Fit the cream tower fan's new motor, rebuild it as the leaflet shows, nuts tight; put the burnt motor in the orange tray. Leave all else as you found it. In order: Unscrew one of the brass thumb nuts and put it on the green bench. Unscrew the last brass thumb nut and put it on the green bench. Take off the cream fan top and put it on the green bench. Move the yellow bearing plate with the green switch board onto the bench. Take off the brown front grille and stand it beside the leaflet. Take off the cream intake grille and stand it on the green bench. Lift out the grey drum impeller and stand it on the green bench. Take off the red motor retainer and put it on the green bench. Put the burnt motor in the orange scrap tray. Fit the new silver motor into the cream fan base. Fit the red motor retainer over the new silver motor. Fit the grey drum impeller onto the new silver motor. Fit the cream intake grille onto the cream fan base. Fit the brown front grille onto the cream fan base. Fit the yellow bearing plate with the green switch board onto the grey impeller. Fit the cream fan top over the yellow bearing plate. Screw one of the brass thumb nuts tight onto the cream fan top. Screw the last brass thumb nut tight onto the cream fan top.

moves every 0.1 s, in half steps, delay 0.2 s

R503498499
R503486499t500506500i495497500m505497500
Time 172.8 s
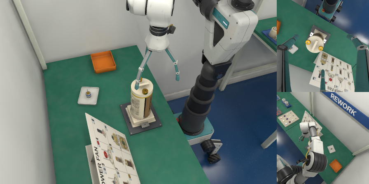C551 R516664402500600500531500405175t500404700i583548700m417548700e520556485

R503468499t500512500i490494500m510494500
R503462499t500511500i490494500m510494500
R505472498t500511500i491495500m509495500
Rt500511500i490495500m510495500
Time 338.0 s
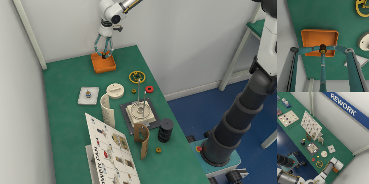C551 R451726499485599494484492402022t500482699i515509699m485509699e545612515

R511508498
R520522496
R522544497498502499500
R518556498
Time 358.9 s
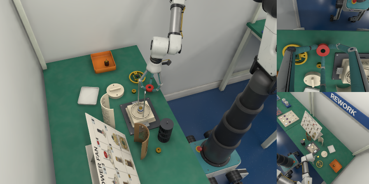C551 R519741451492600497484496401040t500474699i523514699m477514699e555618523

hold
hold
R506490483
R512480464499502502500
R518464434498500506500
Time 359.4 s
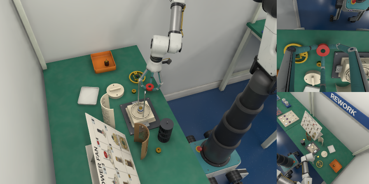C551 R519739451492600497484496401040t500474699i523514699m477514699e556617523

R522448412497500508500
R521436395499500508500e465510467
R519426390499500508500e459508460
R515422389497500509500e455508453
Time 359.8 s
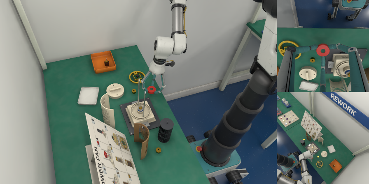C551 R521733440489599496484494401040t500474699i523514699m477514699e553618521

R511424394497500508500
R504436408497500508500i482491494m518490494
R495450424
R473468442
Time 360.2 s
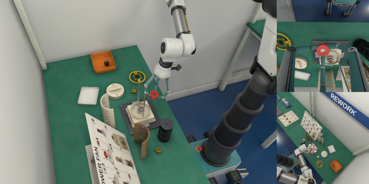C551 R523721422484599494484492402040t500474699i523514699m477514699e546620513

R452480456499500502500
R436490465
R432498470
R439506475
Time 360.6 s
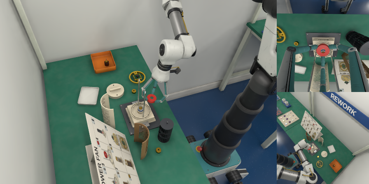C551 R518716412482598494485491402040t500474699i523514699m477514699e540621505

R450518479
R471534486
R487548494e500518487
R498554499e503518492
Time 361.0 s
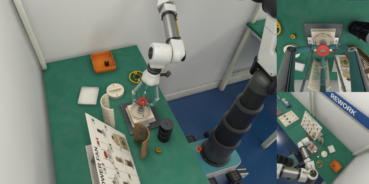C551 R507718408482598494485491402040t500474699i523514699m477514699e536622499

R503548499
R504532499
R503514499
Rt500511498i481491494m518491495
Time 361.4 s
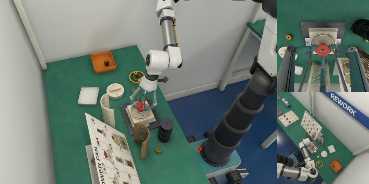C551 R506726408482598494485491402040t500474699i523514699m477514699e536625497

hold
hold
R504504499
R504508499t500512497i483490494m519490494
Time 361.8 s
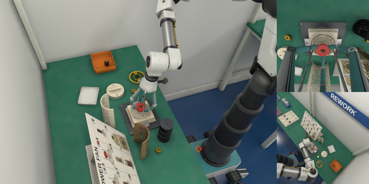C551 R506728408482598494485491402040t500474699i522514699m477514699e536626497

R506510500
R503506499
R501504498
R497502497
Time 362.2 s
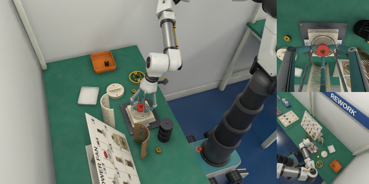C551 R507729408482598494485491402040t500474699i522514699m477514699e536626496

R498502495
R496502494
R497500497
R496500499
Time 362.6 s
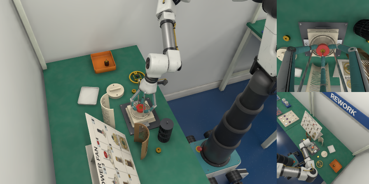C551 R506730407482598494485491402040t500474699i523514699m478514699e536627496

R500500500i481492494m517489494
R502502501
hold
hold
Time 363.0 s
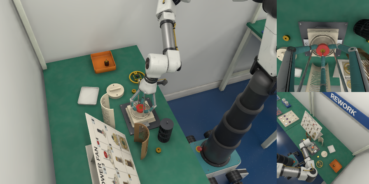C551 R506730407483598494485491402040t500473699i523514698m478514699e536627496

R503502499t500517496i477488493m523486492
Rt500530490i462479483m539477482
R503506499t500541483i449472473m551469471
R503510499t500541483i449471472m552469470
R501514498m552468470
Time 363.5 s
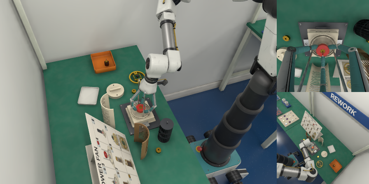C551 R506730408482598494485491402039t500474699i521514698m478514699e536627496

R501516498
R501518498
R501520498
Rt500541483i452470474m551469471
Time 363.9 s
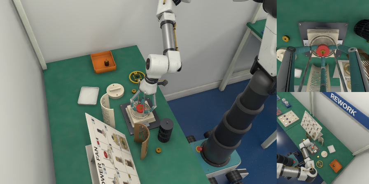C551 R506731408482598494485491402038t500475698i521514697m478514699e536628496

R500514500
R500508500
R500502500
R501500498
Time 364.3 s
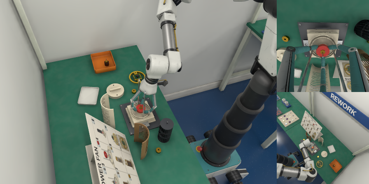C551 R507731408482598494485491402038t500475697i520514697m477514699e536628495

R501498498
hold
R501500498
hold
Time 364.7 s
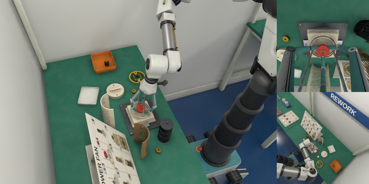C551 R507731408483598494485491402038t500475697i521514697m477515699e536628496

hold
R503498499500500500500
hold
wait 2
R503498499
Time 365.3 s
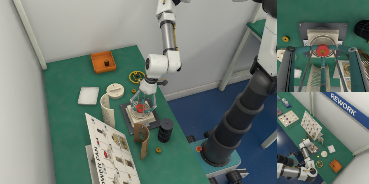C551 R507731408483598494485491402038t500476697i521514697m477515699e536628496

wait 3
Rt500529490i464478484m538477483
Rt500509498i489493497m512493497
Rt500499500i500500501m499500500
Rt500499500i501500500m499501500
R503498499500500500500t500499500i501500500
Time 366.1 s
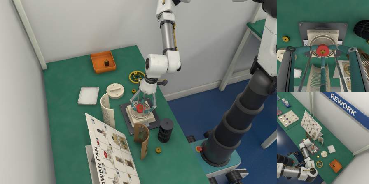C551 R507731408483598494485491402039t500475697i521515698m477515700e536627496

Rt500498500i501500500m499501500
Rt500493500i506503500m494503499
Rt500485501i514506501m488506499
Rt500489502i512505501m490504500
Rt500494501m495502500
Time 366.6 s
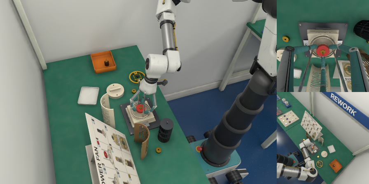C551 R507731408483598494485491402048t500470698i524517698m473517700e536627496

hold
Rt500499500
R503494499
R501480498499500502500
R501460498
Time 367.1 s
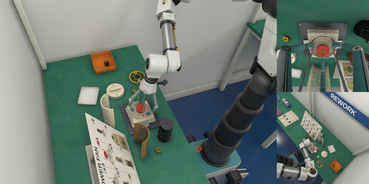C551 R507731408483598494485491402071t500458699i536521699m463521699e536627496

R503442499
R512434502
R533446509
R559464518
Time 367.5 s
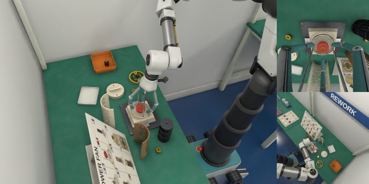C551 R507724408483598493485491402071t500458699i536521699m463521699e536625497

R587478524
R601480520503502499500e522498533
R601466495504502495500e504498508
R592450466503500491500e484496480
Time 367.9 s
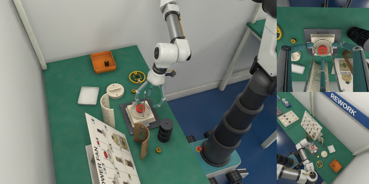C551 R516718411482598494485491402071t500458699i536521699m463521699e538623502

R573440441504500489500
R555440426505500487500
R535448411506500487500
R518458398505500485500
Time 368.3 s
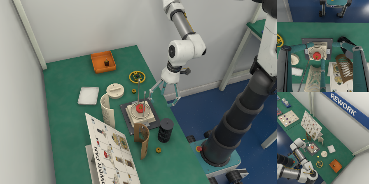C551 R531711406487599495484493402071t500458699i536521699m463521699e537623500

R508464386505500485500
R502468384505500485500
R505474400504500489500e466490402
R505480425503500492500
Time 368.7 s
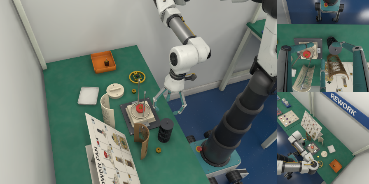C551 R534704389495600498483497401072t500458699i536521699m463521699e528624483

R504486457
hold
hold
hold
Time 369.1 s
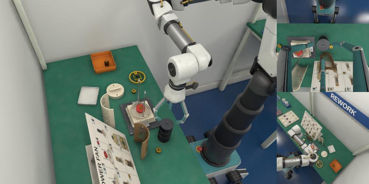C551 R535701377499600500483500401072t500458699i536521699m463521699e523622468

R503500499500500500500
R503500499
R503510499
R503524499
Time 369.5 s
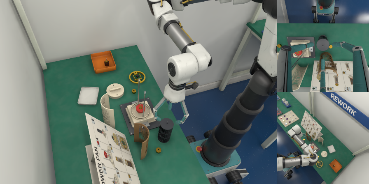C551 R535701377500600500483500401072t500458699i536521699m463521699e523622468

R503546499
R503566499
R503570499
R503560499500500500500
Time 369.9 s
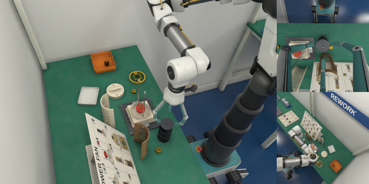C551 R535707377500600500483500401072t500458699i536521699m463521699e525626468

R503538499
hold
R503506499
hold
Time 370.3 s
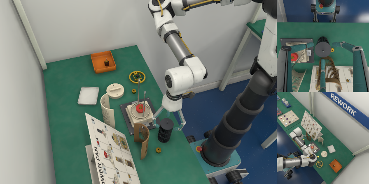C551 R535715377500600500483500401072t500458699i536521699m463521699e526630467

R503500499
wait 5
Rt500503500i498498500m503498500
Rt500505500i496497500m504497500
hold
Rt500504500i496498500m504498500
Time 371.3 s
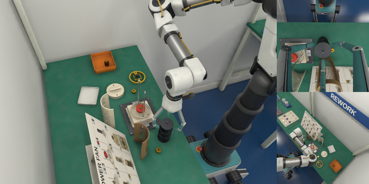C551 R535716377500600500483500401070t500459699i536521699m464521699e526630467

Rt500504500i496498500m504498500
Rt500504500i496498500m504498500
Rt500499500i500500501m504498500
Rt500504499i495497499m505497499
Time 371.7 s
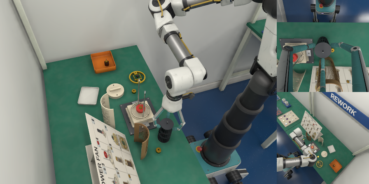C551 R535716377500600500483500401058t500465699i531518699m469518699e526630467

Rt500511498i486492497m513493497
Rt500517496i478487494m520489494
R503496499t500517496m520488494
R503486499
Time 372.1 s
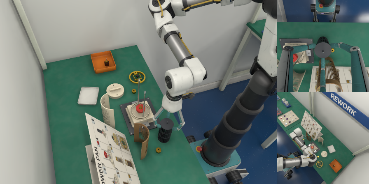C551 R535716377500600500483500401054t500467699i529517699m471517699e526630467

R503476499t500515497
R503468499
R504468499
R503476499
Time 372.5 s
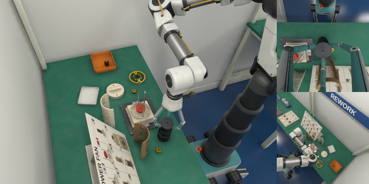C551 R535714377500600500483500401054t500467698i529517699m471517699e526630467

hold
hold
hold
R504496501
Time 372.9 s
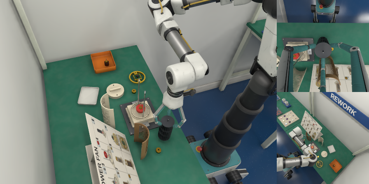C551 R535710377500600500483500401054t500467698i529517699m471517699e525628468

R506490515
R507482534
R512468563
R517458586e513464591
R517452597
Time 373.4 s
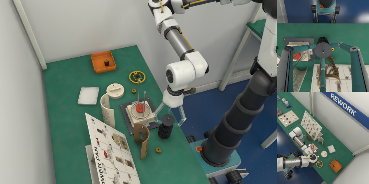C551 R535709381500600500483500401054t500467698i529517699m471517699e526626473

R513454596
R502458579
R488462564
R464458560
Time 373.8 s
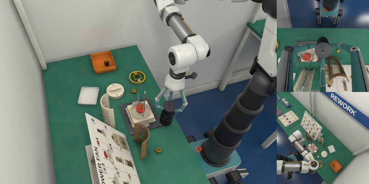C551 R537702396500600499483499401054t500467698i529517699m471517699e529620489

R444452563
R430450562501500498500i478488494m519487495
R429456554
R428468526
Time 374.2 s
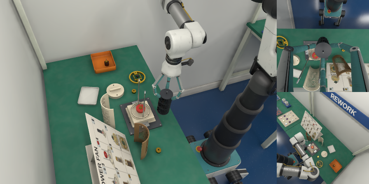C551 R531695407500600500483500401054t500467698i529517699m471517699e533613500

R428480500
R426490481e484486480
R428494475
R439496475i480487493
